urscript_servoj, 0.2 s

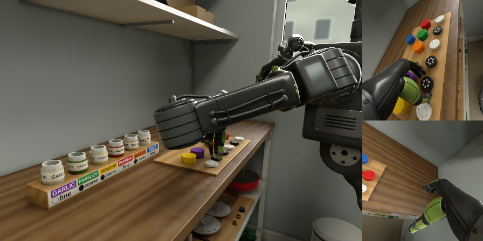R joints 87 78 -60 113 -101 85 -147, 453 -369 255, 0 -1 -100, 100 0 0, 96, tips 15 -12 123, 21 106 124, 4 106 125, -13 107 122, -28 104 102. L joints 60 55 -77 132 45 -65 44, 385 114 35, 0 0 -100, -81 59 0, 50, tips 15 -14 124, 24 -79 125, 6 -78 126, -10 -40 66, -21 -39 59. Torso joints 422. Base. Camera -132 811 333, 69 -69 -21, -70 -71 2
servoj([1.5173, 1.3570, -1.0501, 1.9674, -1.7653, 1.4757, -2.5636]) # right
rq_move(0) # right
set_thumb([0.015, -0.012, 0.123]) # right
set_index([0.021, 0.106, 0.124]) # right
set_middle([0.004, 0.106, 0.125]) # right
set_ring([-0.013, 0.107, 0.122]) # right
set_little([-0.028, 0.104, 0.102]) # right
servoj([1.0446, 0.9538, -1.3380, 2.3096, 0.7784, -1.1292, 0.7690]) # left
rq_move(122) # left
set_thumb([0.015, -0.014, 0.124]) # left
set_index([0.024, -0.079, 0.125]) # left
set_middle([0.006, -0.078, 0.126]) # left
set_ring([-0.010, -0.040, 0.066]) # left
set_little([-0.021, -0.039, 0.059]) # left
set_torso([0.422])
set_base([0.000, 0.000, 0.0000])

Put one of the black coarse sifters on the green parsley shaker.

servoj([1.0266, 0.9523, -1.3446, 2.3028, 0.7552, -1.1166, 0.7704]) # left
rq_move(145) # left
set_thumb([0.015, -0.018, 0.124]) # left
set_index([0.024, -0.074, 0.125]) # left
set_middle([0.006, -0.072, 0.126]) # left
set_ring([-0.010, -0.040, 0.065]) # left
